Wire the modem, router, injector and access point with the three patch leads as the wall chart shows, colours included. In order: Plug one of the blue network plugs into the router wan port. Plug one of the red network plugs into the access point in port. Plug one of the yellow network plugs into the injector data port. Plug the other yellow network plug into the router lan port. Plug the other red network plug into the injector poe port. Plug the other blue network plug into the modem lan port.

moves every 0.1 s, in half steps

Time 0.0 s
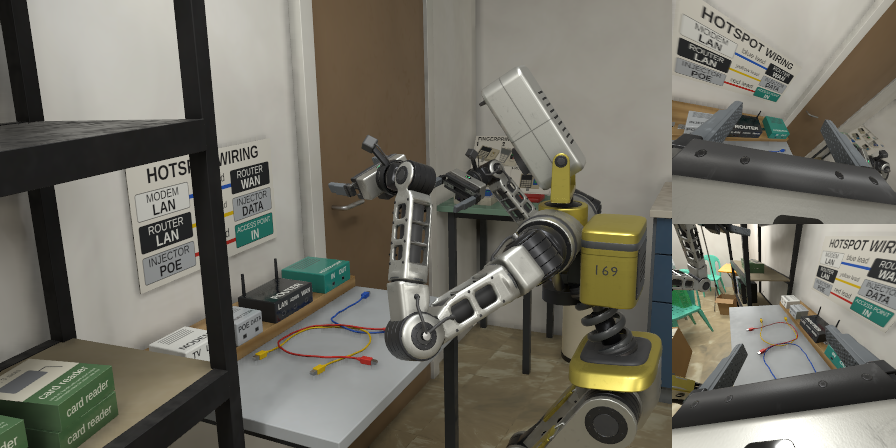C514 R567597705422521441438467571110e654641726 L509561610449507586580466550110e531623534

hold
B504500500
B512500500
B517500500
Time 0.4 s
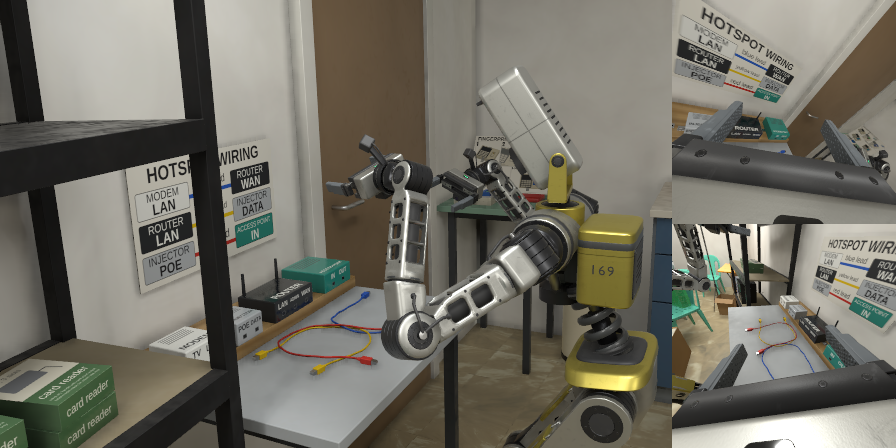C514 R565597706422521441438466571110e652641727 L507561611449507586580466550110e529623535

B513500500
hold
hold
B500500500
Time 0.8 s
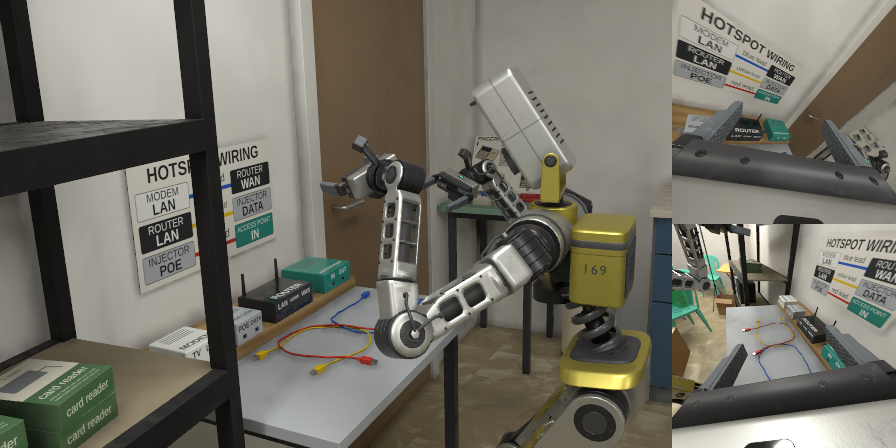C514 R562597708422521441438466571110e649641729 L504561613449507586580466550110e526623536

B503500500
B504500500
B505500500
B506500500
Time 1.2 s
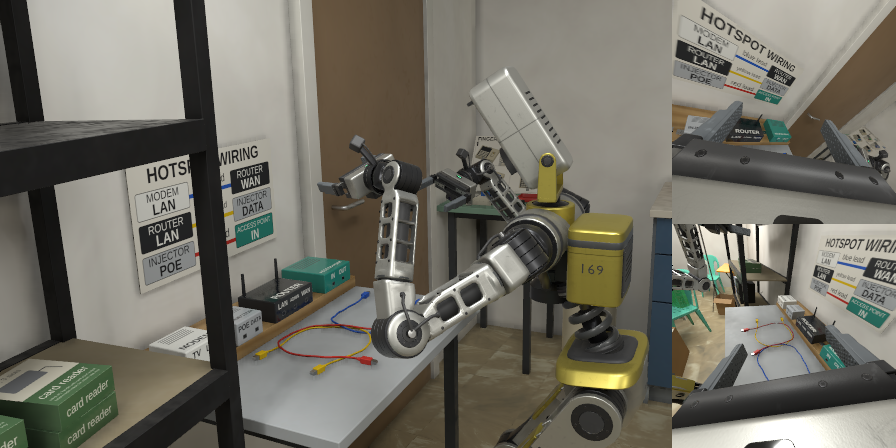C514 R561597708422521441438466571110e648641730 L502561614449507586580466550110e525623537

B507500500
B507500500
B507500500
B508500500
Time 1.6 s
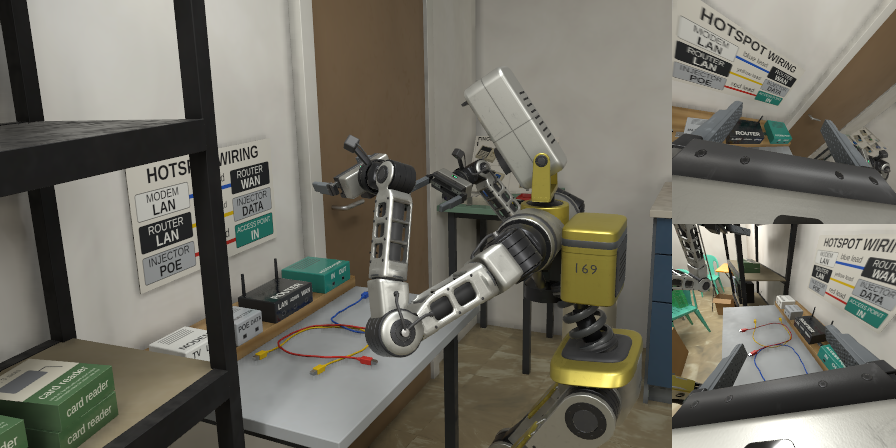C514 R558597710422521441438466571110e645641731 L500561615449507586580466550110e522623539

B509500500
B510500500
B510500501
B510500501
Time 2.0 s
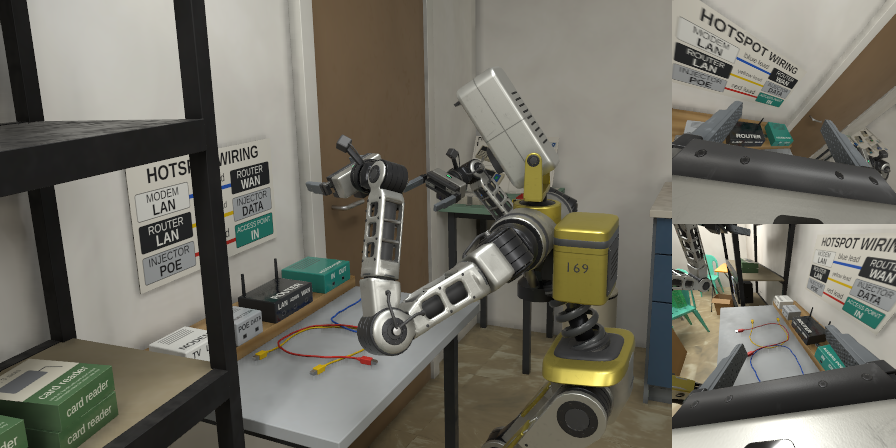C514 R554597712422521441438467571110e642641733 L496561617449507586580466550110e519623541

B510500500
B511500500
B511500500
B511500500
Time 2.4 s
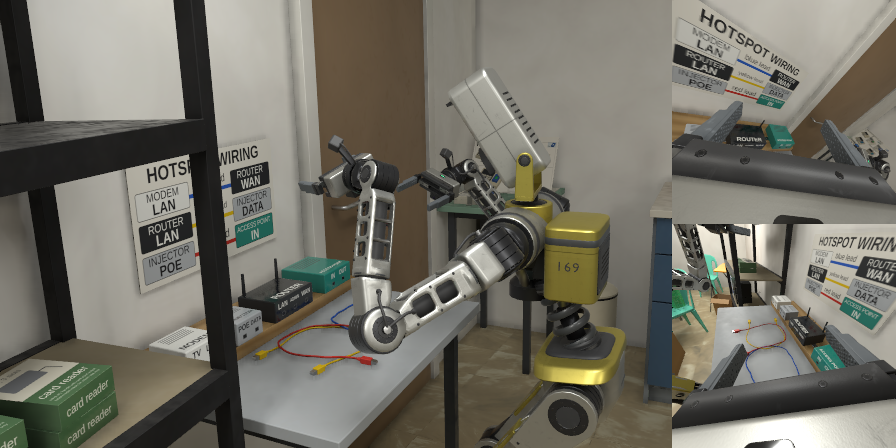C514 R550597714422521441438467571110e638641736 L492561619449507586580466550110e515623543

B511500500
B511500500
B510500500
B510500500
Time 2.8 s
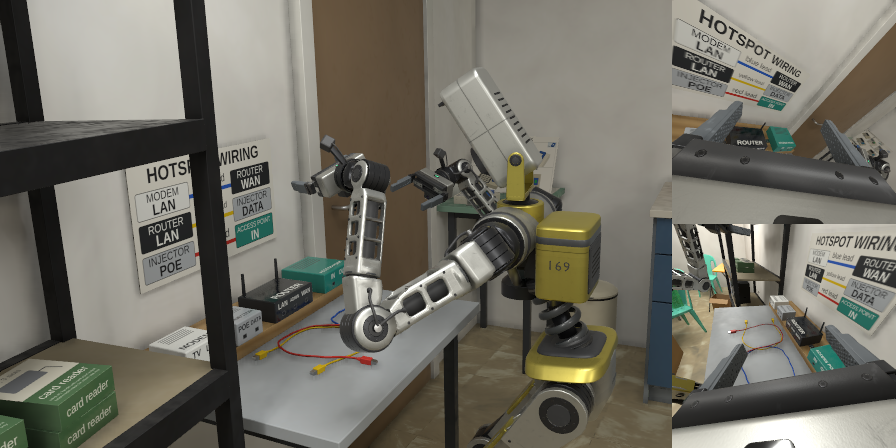C514 R546597717422521441438467571110e634641738 L488561622449507586580466550110e510623545

B509500500
B509500500
B509500500
B508500500
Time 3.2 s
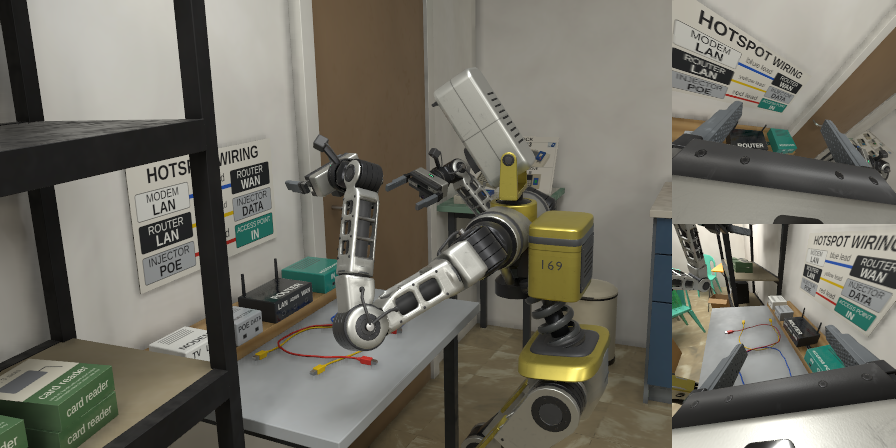C514 R543597719422521441438467571110e630641740 L484561624449507586580466550110e507623547

B507500500
B507500500
B506500500
B505500500
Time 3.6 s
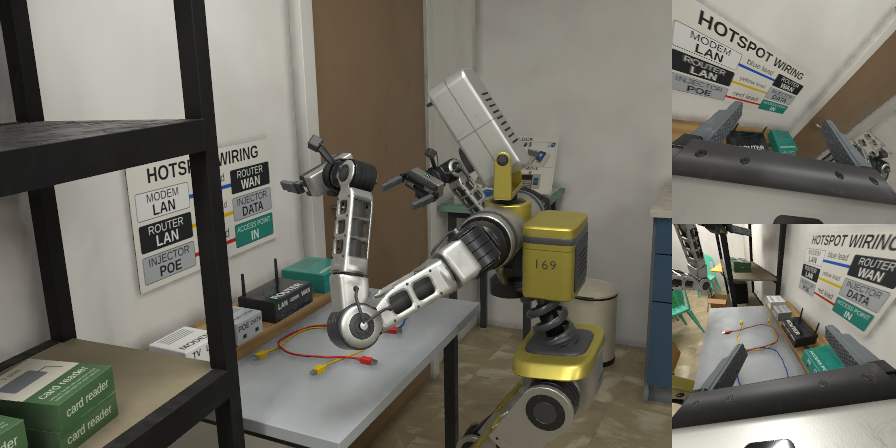C514 R540597720422521441438467571110e628641741 L482561625449507586580466550110e504623549

B504500500
B503500500
B502500500
B502500500
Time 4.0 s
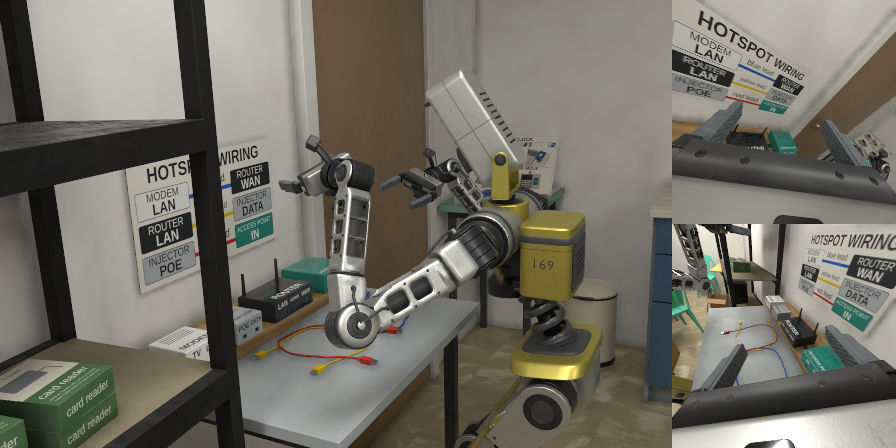C514 R539597721422521441438466571110e626641742 L481561626449507586580466550110e503623549

hold
hold
hold
hold
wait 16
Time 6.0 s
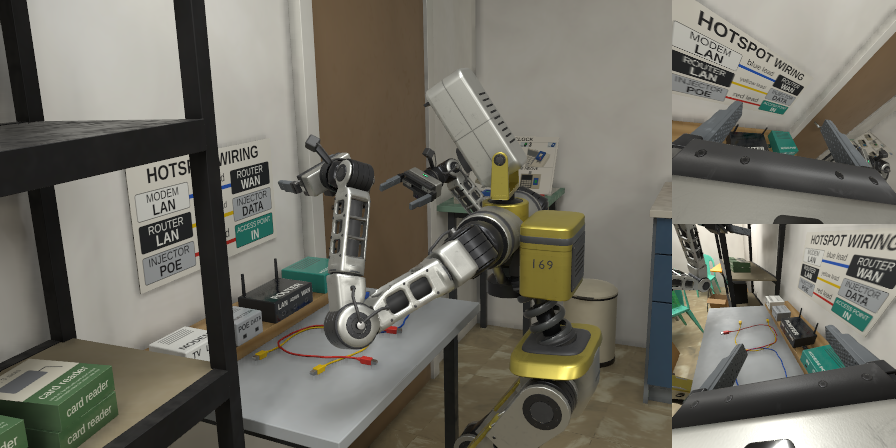C514 R539597721422521441438466571110e626641742 L481561626449507586580466550110e503623549

R495504496499504497497 L501508503496500498497
R492508490498508495500 L501520507492498498487
R484514482497514492492 L505538513484498497500
R476522476495518487480 L506554520478498494487
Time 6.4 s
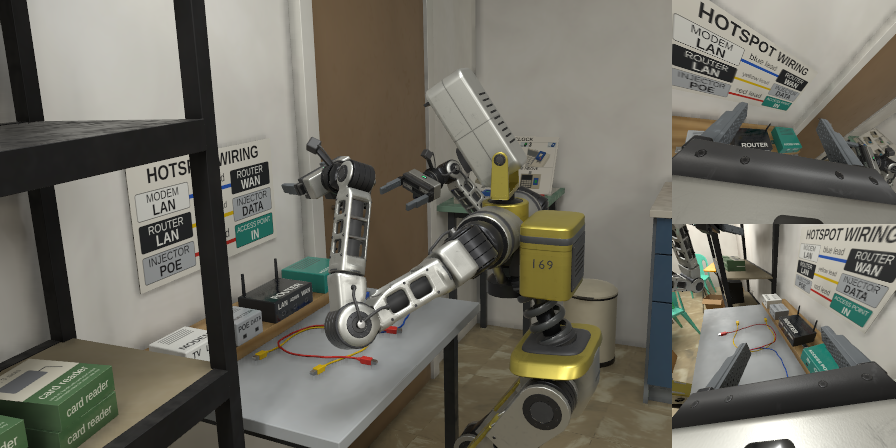C514 R538598719420523444440469574099e627641742 L481564627449511585579467552097e503622548

R470526469495524482500 L506566525472496494500
R467530465496528480489 L508576526468496492486
R466532463494530480500 L508578526467496491500
R467532461494530480489 L507578527467496491487
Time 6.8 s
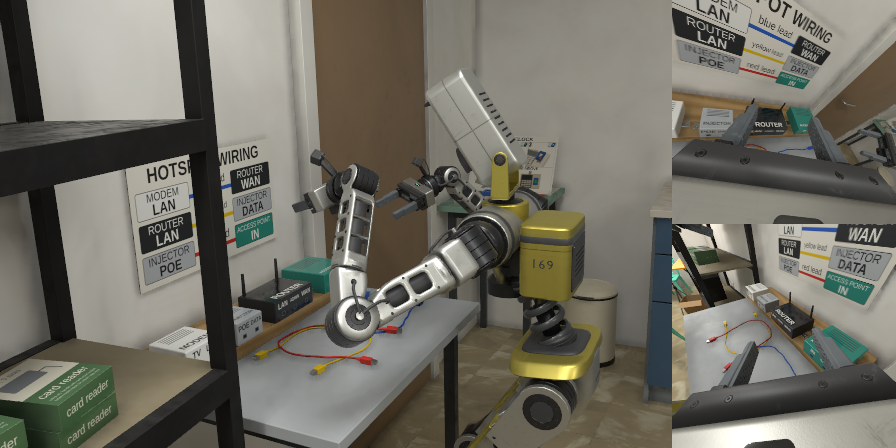C514 R530605711414533461453481586076e627637745 L483581633447535578575477561070e503619547

R466532463494530480500e452490509 L510578527466496493500
R468532464494530480488e433500502 L510578527466496493487
R469532462494528480500 L508578526467496491500
R469532462494528480489 L509574524468496492493
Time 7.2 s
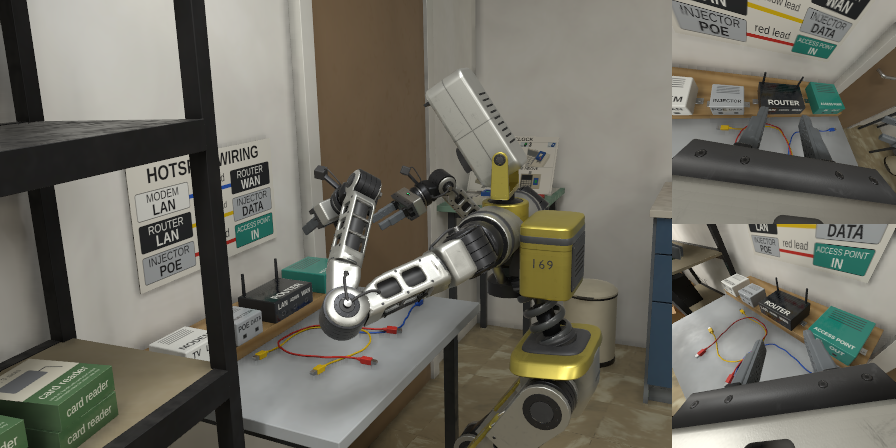C514 R524611704413544476469489594053e614636746 L484596638447553566573488567044e499617553

R469530462494530480500 L509562519472498494500
R471530463493530481494 L506548516478498494496
R477524469494524484500 L504534511485498495500
R482520476497518488496 L505524509488500497500e494494513
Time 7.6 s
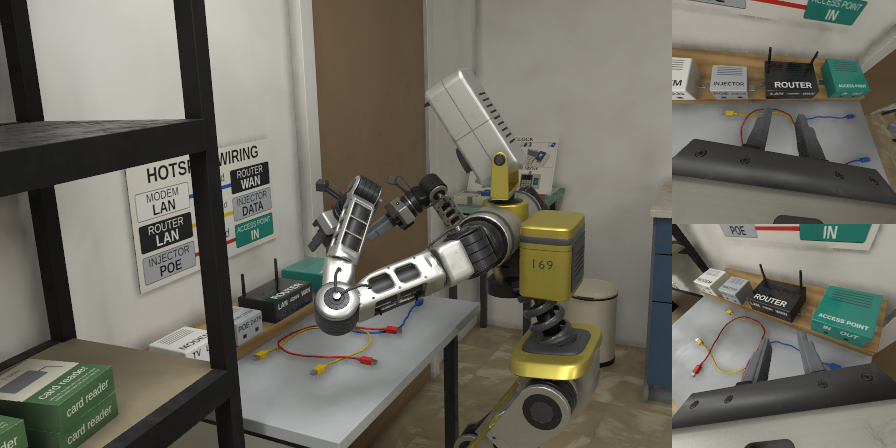C514 R517618695418556493490498600036e595635741 L486609642449568553571498571033e496618560

R486514483498514490500 L504516506492500498500e496490500
R491510487497510492500 L501512503496500498500e500488496
R493508490498506495500 L501506503
R496506494499504497500 L502502501498500499497
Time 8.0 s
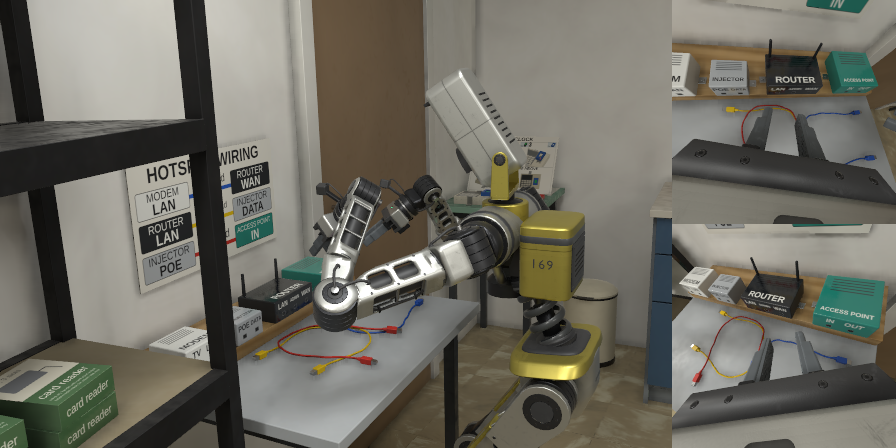C514 R514621692421561499498500600032e588635738 L486612643450570550571500571033e496616560

L500502500498500499497
R498500499
R498500499500500500500
hold
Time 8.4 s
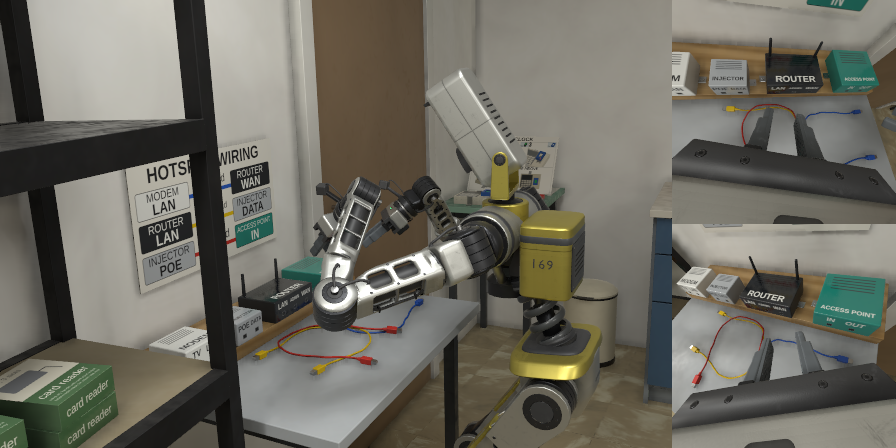C514 R514621692421561500500500600032e587635737 L486612643450571550571500571030e496616561

hold
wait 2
R499502502501506498500
R499506506499512497500e494486504
R497512512500520496500e491476509
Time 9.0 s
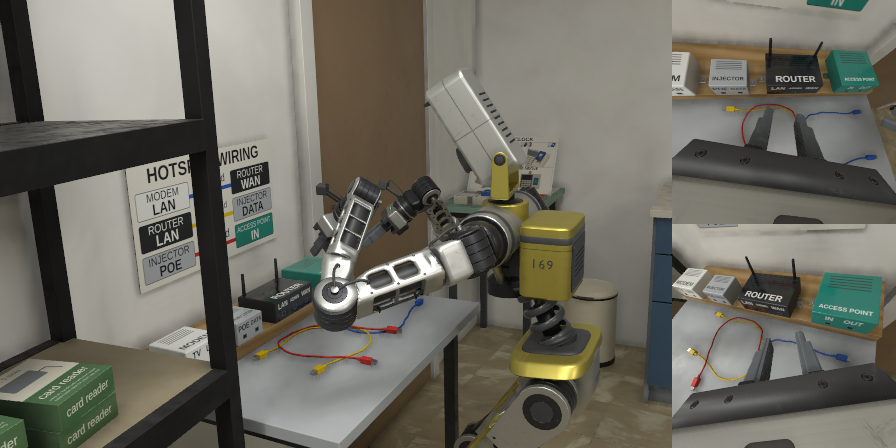C514 R514622692422562503504500600032e586634738 L486612643450571550571500571030e496616561

R498516519499530493500e485470509
R495518520499534493500e480464506
R495520520497536492500e480458506
R498522519497536492500e480456506
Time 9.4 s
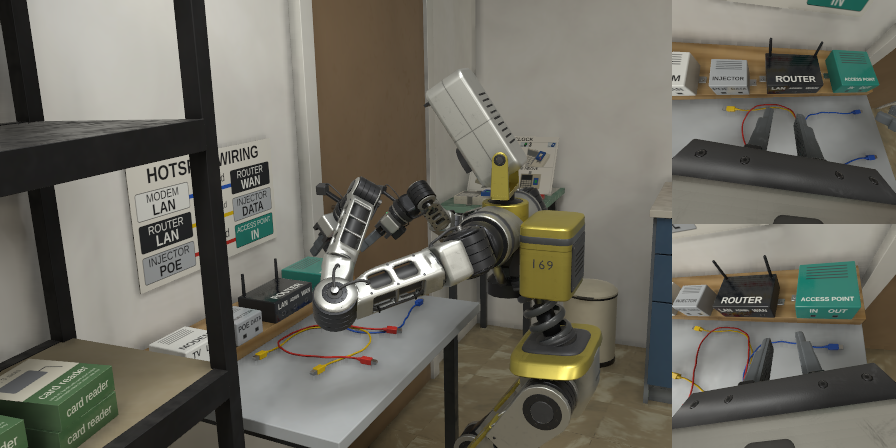C514 R513626696428566521528500596032e583626739 L486612643450571550571500571030e496616561

R500520520497538492500e477456503
R500520520497538492500e476458500
R498520519495536491500e476456495
R498520519495536491500e477460494
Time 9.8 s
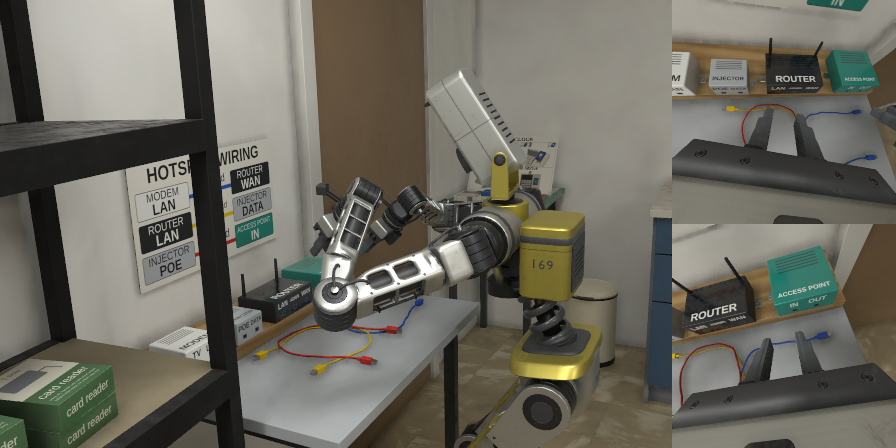C514 R513630700439570536550500586032e578617739 L486612643450571550571500571030e496616561

R498518519494536493500e479464493
R499520517494536493500e481464493
R501520518494536493500e482464492
R501520516494536495500e484462493
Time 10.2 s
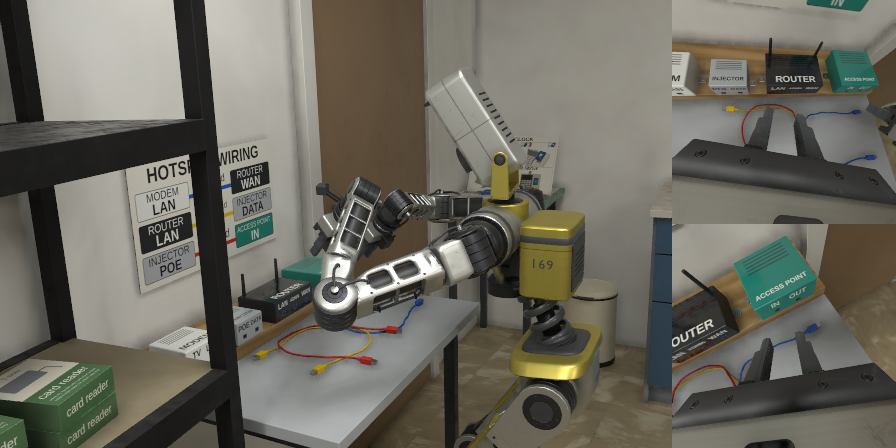C514 R512635705456575549574500567032e573609738 L486612643450571550571500571030e496616561

R500518515494536495500e483462490
R500518515494536495500e483470488
R500520515493536497500e485468489
R500520515493536497500e488470492
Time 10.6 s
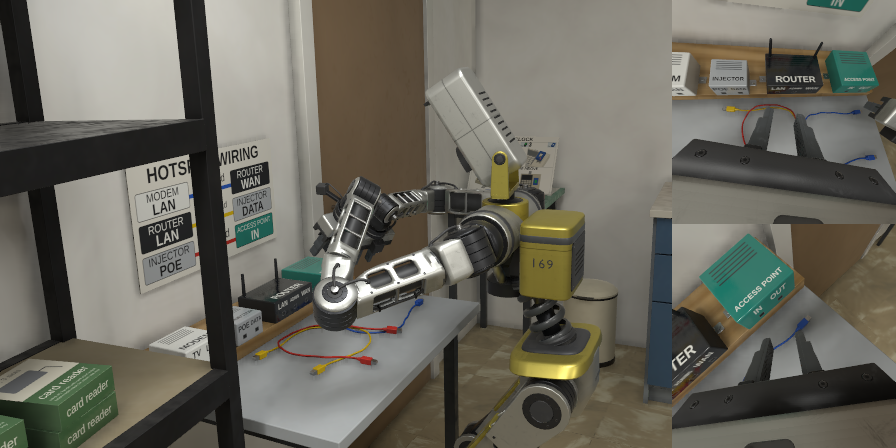C514 R512639708473579555590500544032e570602736 L486612643450571550571500571030e496616561

R500518515491536496500e490470489
R499518513490536498500e490466489
R499520513492536498500e492468490
R499520513492536498500e489470486
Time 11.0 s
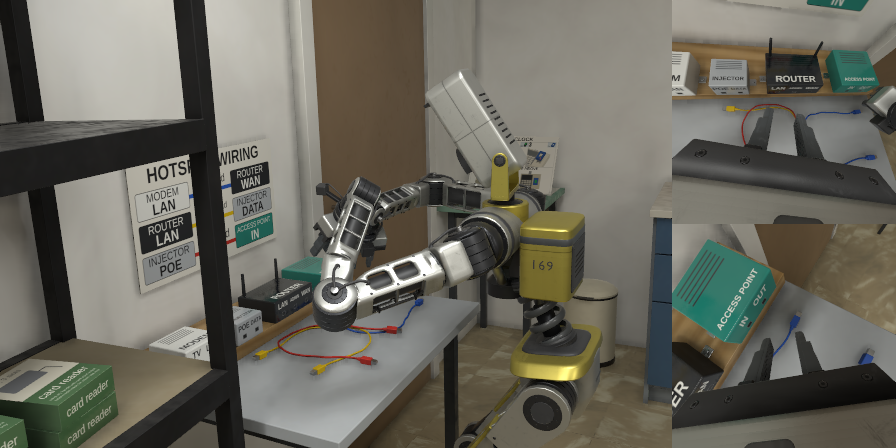C514 R512643711490583555598500518032e568595733 L486612643450571550571500571030e496616561

R501520512492538498500e489478486
R499520511491536500500e491476487
R497520512491536500500e494474489
R499518513493536501500e491474485
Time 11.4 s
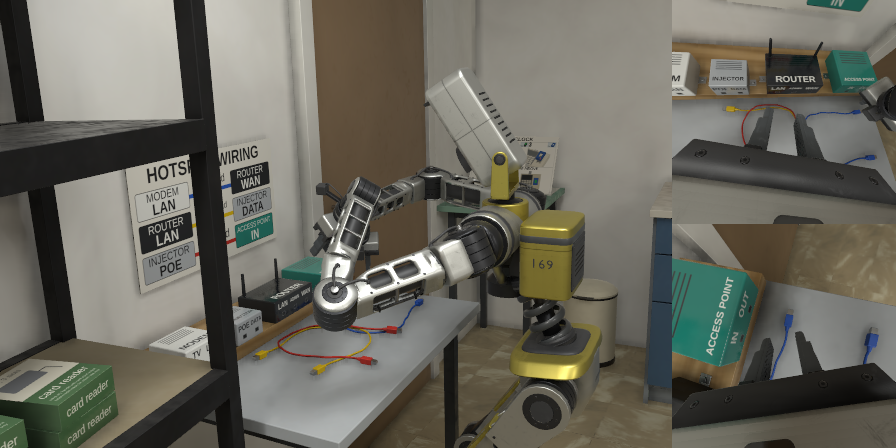C514 R512647714505586550599500490032e565590730 L486612643450571550571500571030e496616561

R498518510492536503500e493490490
R498518510492536503500e495508496
R499520511492534503500
R499522511493528501500
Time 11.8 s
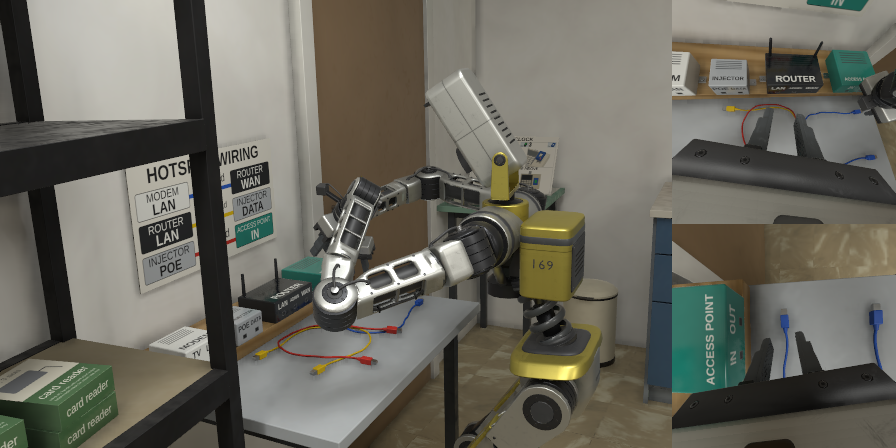C514 R512651716515589543594500467032e564590729 L486612643450571550571500571030e496616561

R501524512495522502500
R502522510497512501500
R501516507
hold
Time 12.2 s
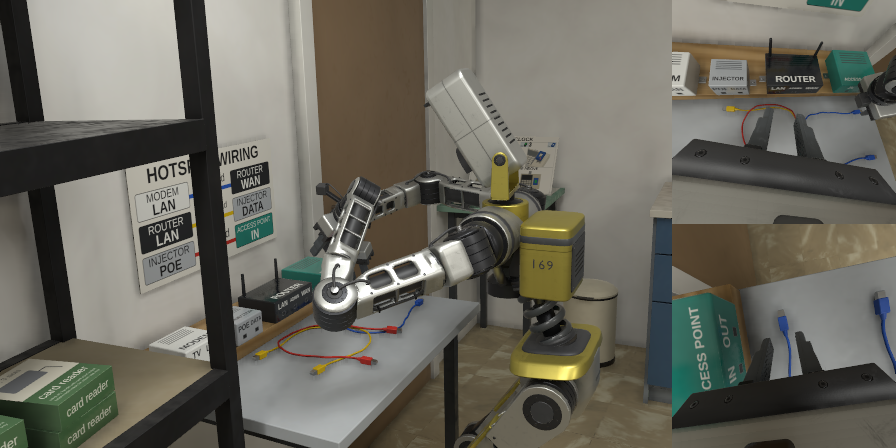C514 R512656718520590538589500454032e564593729 L486612643450571550571500571030e496616561

hold
R502500501
hold
hold
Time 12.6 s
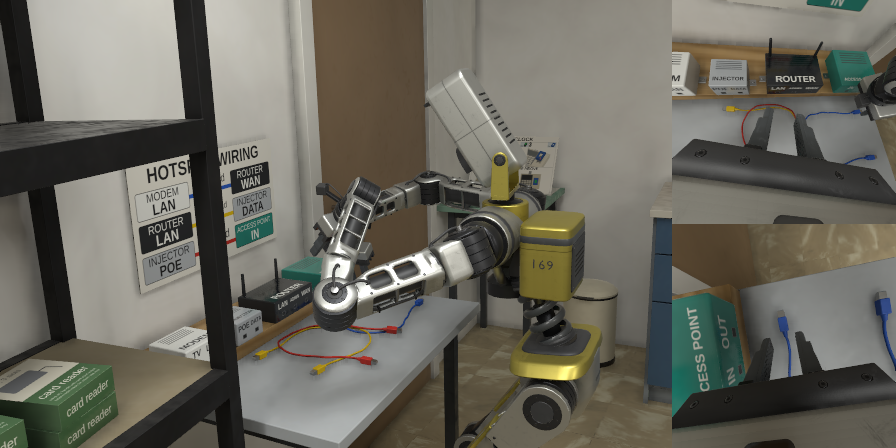C514 R512656718520590538589500454032e564593729 L486612643450571550571500571030e496616561

R503510508
R508522517
R513538526
R514548526
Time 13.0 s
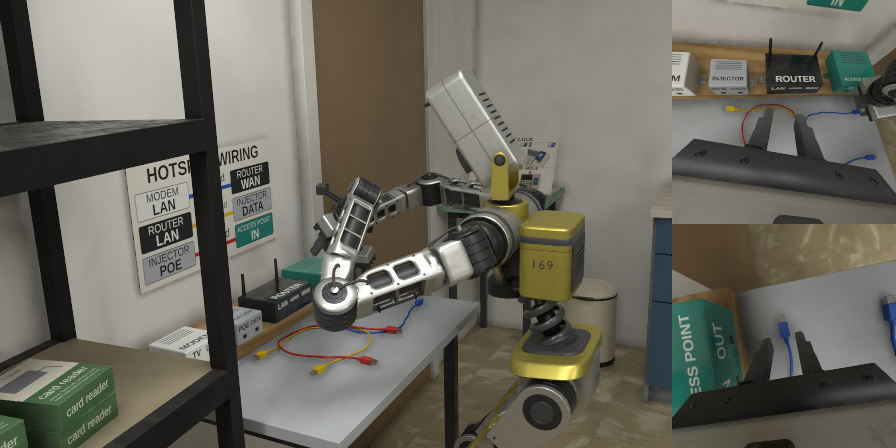C514 R513659721520590538589500454032e566595731 L486612643450571550571500571030e496616561

R511546518
R505536509
R501524503
R500514500
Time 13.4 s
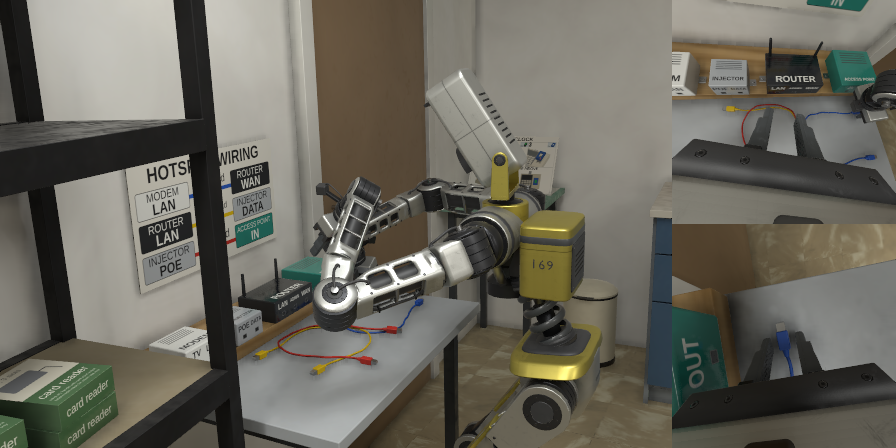C514 R515669724520590538589500454032e567599733 L486612643450571550571500571030e496616561

hold
hold
R500500500500500500468
hold
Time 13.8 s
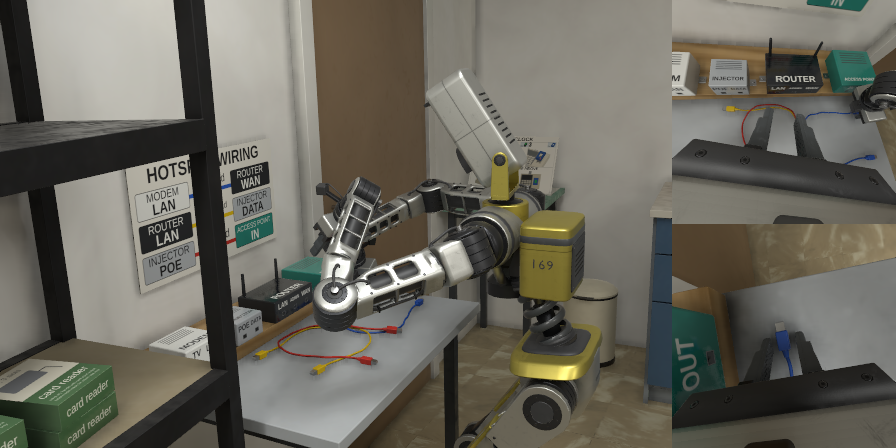C514 R515670724520590538589500454021e567600733 L486612643450571550571500571030e496616561

hold
hold
hold
hold
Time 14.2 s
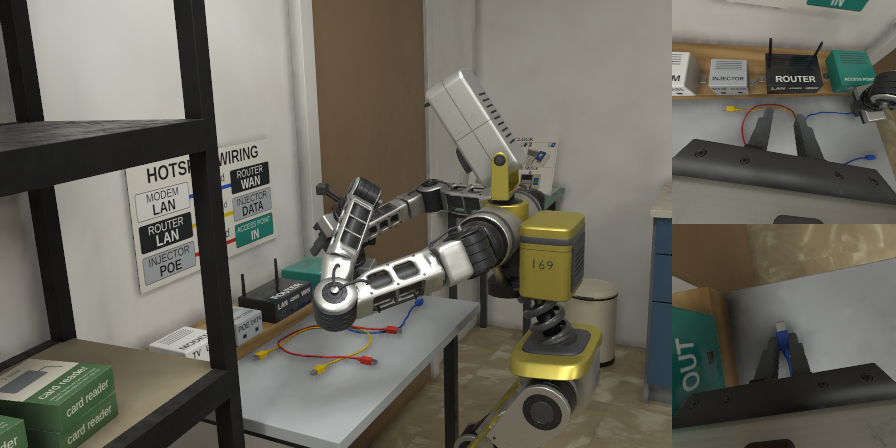C514 R515670724520590538589500454015e567600733 L486612643450571550571500571030e496616561

R500490500500498500500
R500476500500494500500
R497460497500488500500
R494452493500482500500 L500500500500502500500
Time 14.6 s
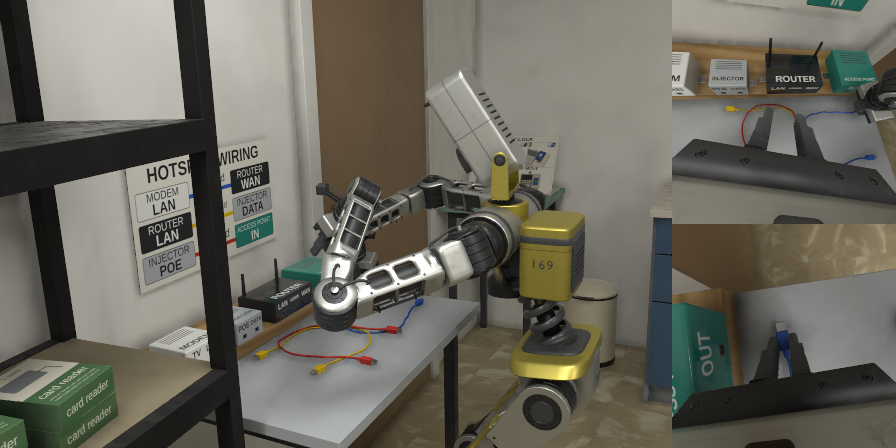C514 R515663724517590539592500460015e568597733 L486612643450571550571500571030e496616561

R488452483502474501500 L503506497500508500500
R485460475502468501500 L508512493498516499500
R481464469500464500500 L512518488497526497500
R477466468500462500500 L515520487497534497500
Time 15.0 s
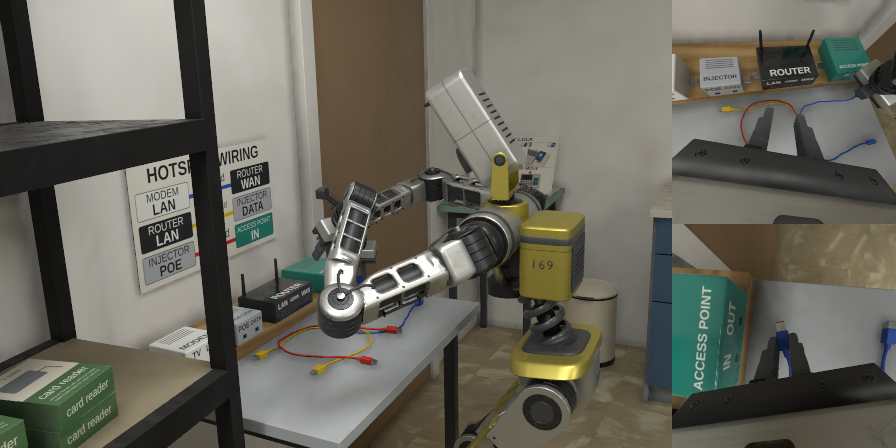C514 R511655718507590543599500484015e568591733 L488615642459572556581500559030e498617555

R477468468500462500500 L516522485496538498500
R478470466500462500500 L515524482496538498500
R476478465500462500500 L516524483495538498500
R473486463502462501500 L516524483495538498500
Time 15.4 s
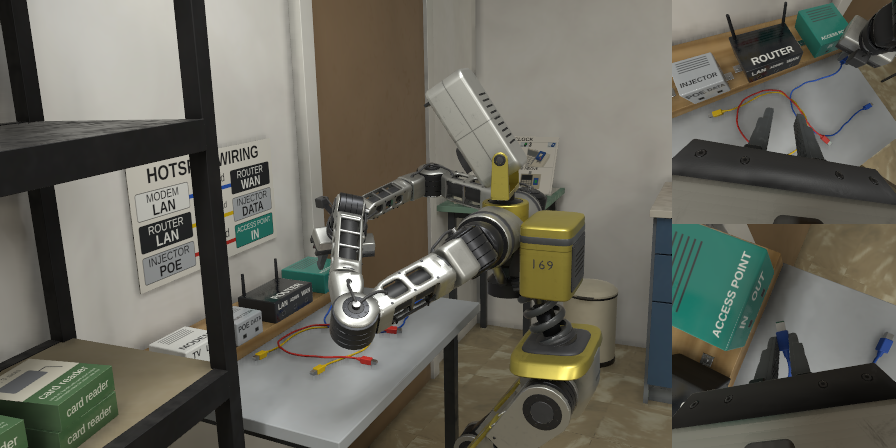C514 R507649712496590543600500509015e566588730 L491619638475574562593500537030e505618544

R472494461502462501500 L517524482495538498500
R473500459500462500500 L515524481496536498500
R472502461500462500500 L515524481496536498500
R471504458500462500500e486496483 L517524482494538499500
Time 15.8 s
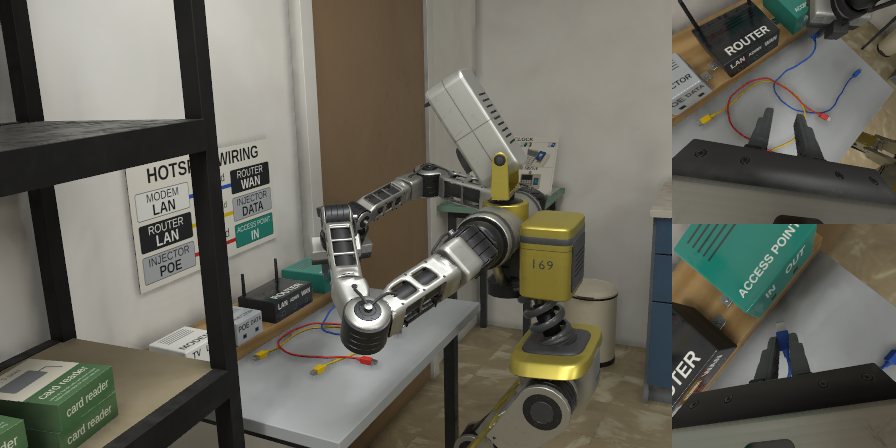C514 R500649702482590541591500540015e563587727 L495625634496577564600500507030e510618538

R471504458500462500500e488496483 L515522481496538500500
R471504458500462500500e488498483 L515524481496538500500
R471504458499464502500 L516526479493538501500
R471502458499464502500 L516524479495538502500
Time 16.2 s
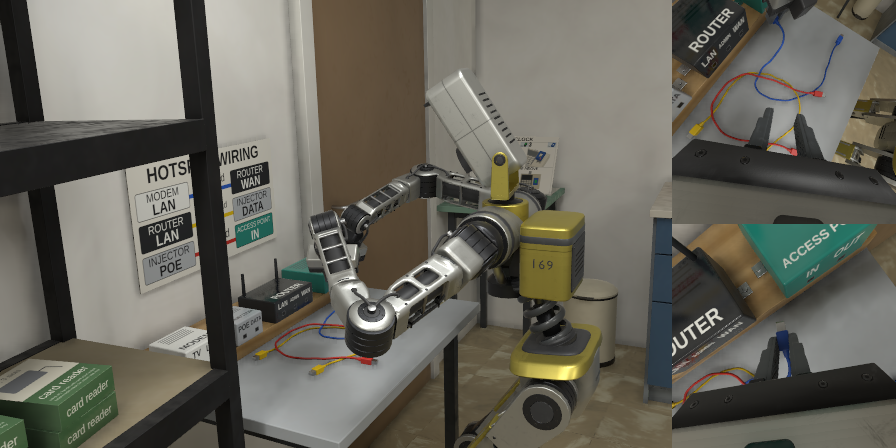C514 R494650694472589535579500561015e561587723 L498630630511579560598500482030e511619536

R473504457500462500500 L516524479495538502500
R473504457502462501500 L514524478495538502500
R474506462501464503500 L514524478495538502500
R476508467499470502500 L514524478495538502500
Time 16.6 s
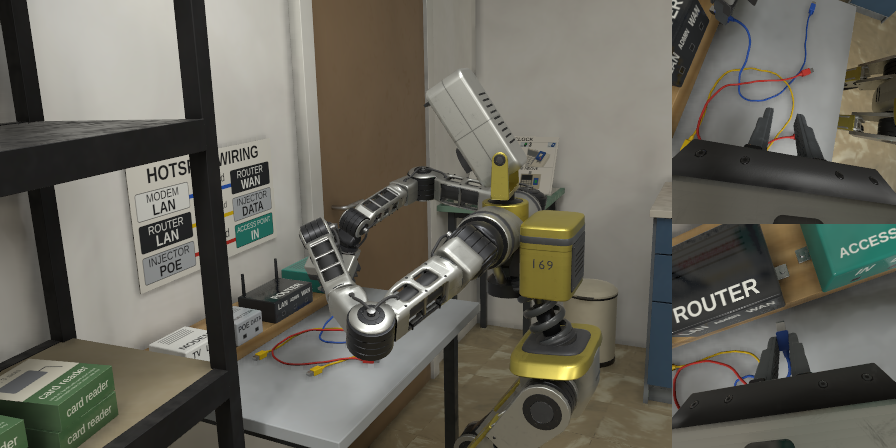C514 R488651685463589527559500581015e558588721 L502635625526582552589501455030e512620536

R479514479500480500500 L514524478495538502500
R481522493500488500500 L513524477495536502500
R483528503 L513522477497536503500
R486526507 L512520479497534503500
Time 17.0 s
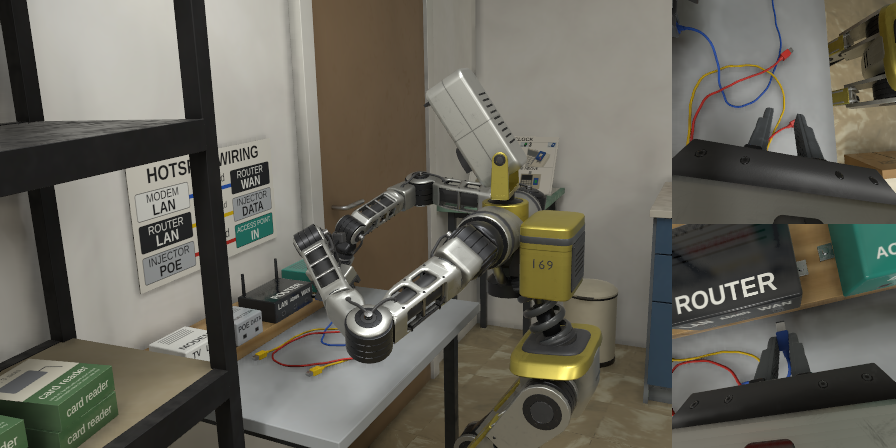C514 R484656683461589523550500587015e557591719 L505640620538584539571500429030e511622538

R491520505 L507516484497524503500
R495512502 L505510489497516503500
R497506501
L501502498500502500500
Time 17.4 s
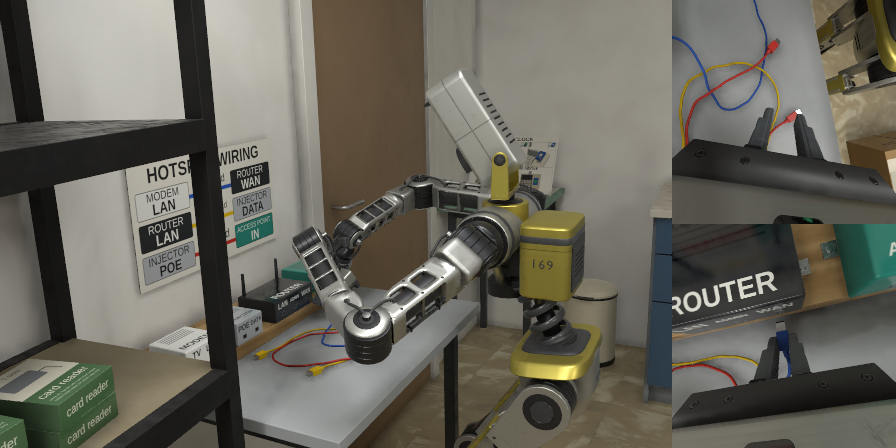C514 R483658683460589523550500587015e556593718 L506642618541585533563500423030e511623539

R499502502
hold
hold
hold
R495500502
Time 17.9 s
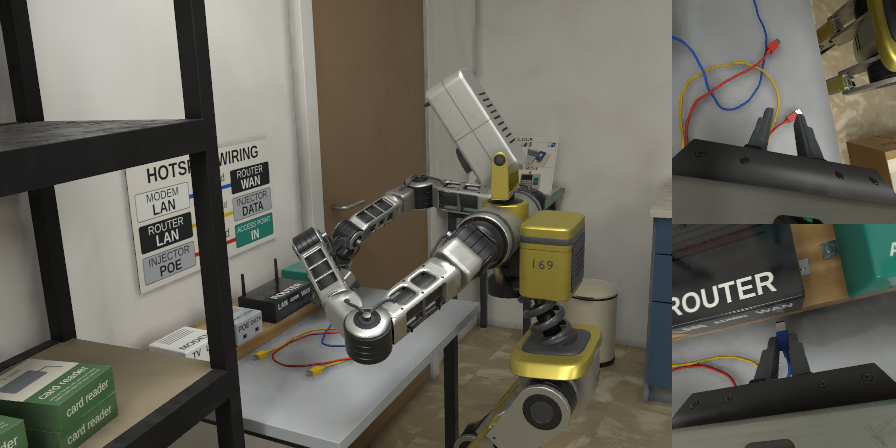C514 R482658684461589523550500587015e556593718 L506642618541585534563500423030e511623538

R490498507
R488498508
R486500507
R483500508
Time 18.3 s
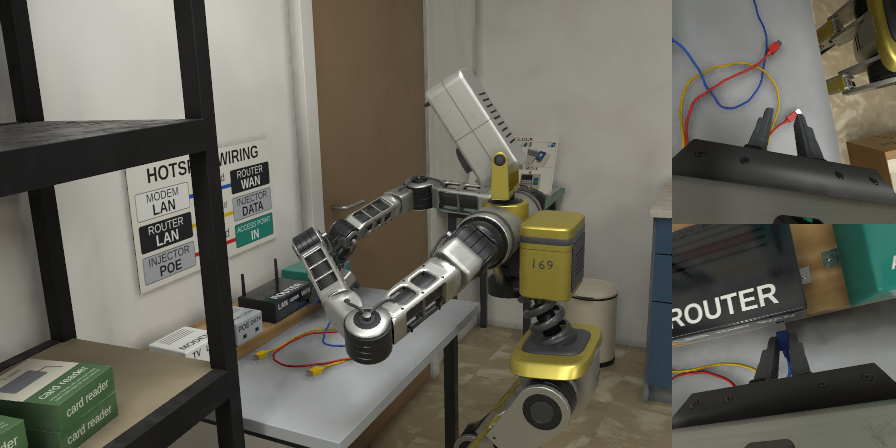C514 R480658685461589523550500587015e556594718 L506642618541585534563500423030e511623538

R485500509
R482498510
R479498512
R479498512
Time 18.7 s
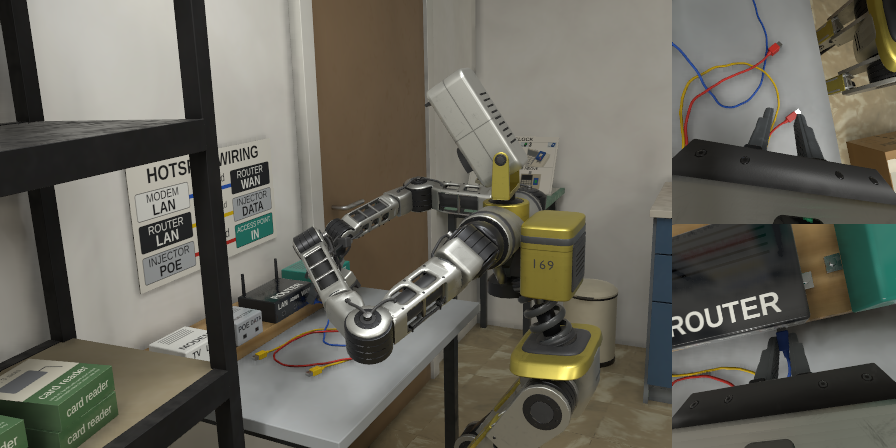C514 R478658686462590522550500587015e555595716 L506642618541585534563500423030e511623538

R478500514
R483500512
R484500510
R490500508
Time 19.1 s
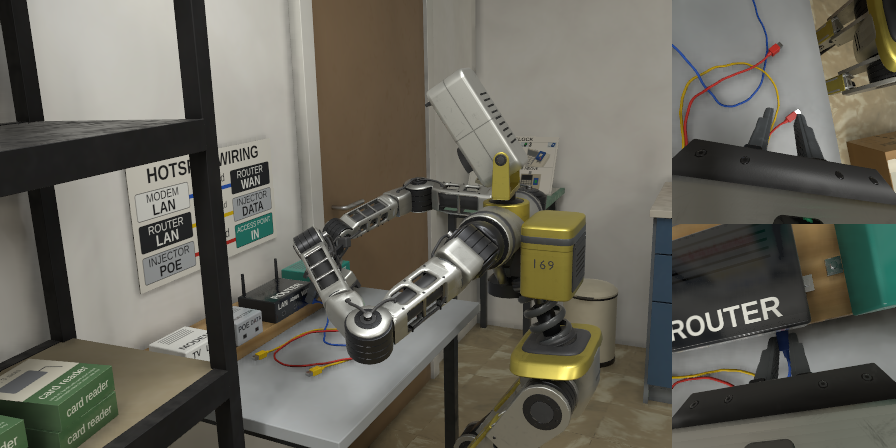C514 R477658687462590522550500587015e555595716 L506642618541585534563500423030e511623538

R496500505
R500500500
R505500498
hold
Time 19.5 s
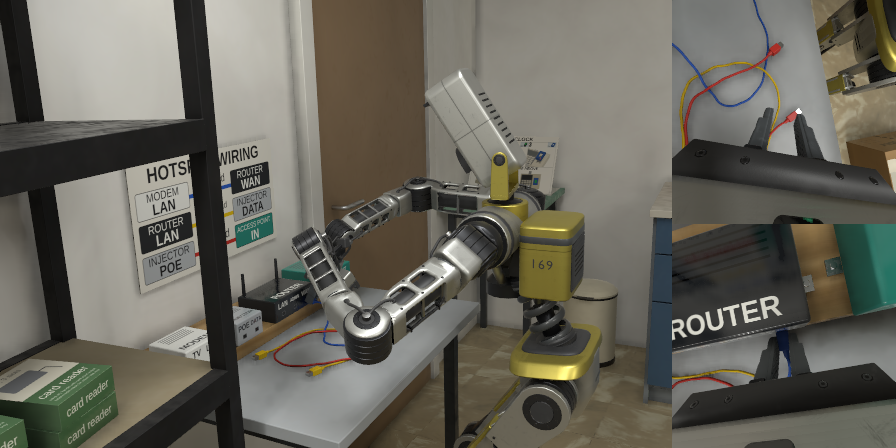C514 R477658687460589523550500587015e555595717 L506642618541585534563500423030e511623538

hold
R505498498500500500516
hold
hold
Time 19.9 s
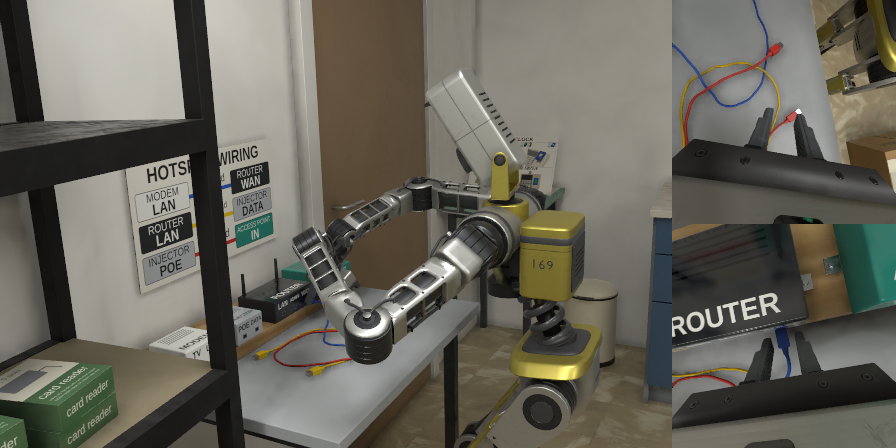C514 R478658686460589523550500587031e556595717 L506642618541585534563500423030e511623538

hold
R500498500
R506486496 L500504500499506502500
R514472493 L501508498499512502500
R528458502 L502512496498520504500
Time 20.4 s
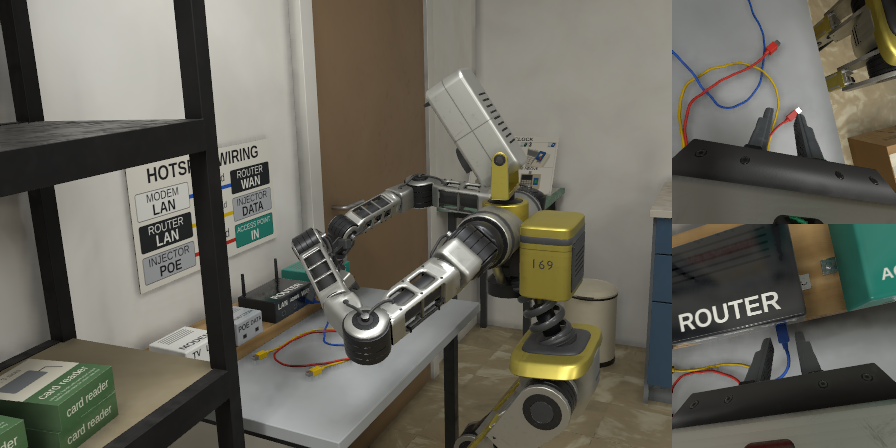C514 R480654686460589523550500587031e556593718 L506644618542585531558500419030e510624539

R543450515 L502516495496526505500e489502515
R559460540 L502520495495532506500e487494514
R567474559 L501522494497534507500e486492516
R572482573 L501522494498536505500e486488511
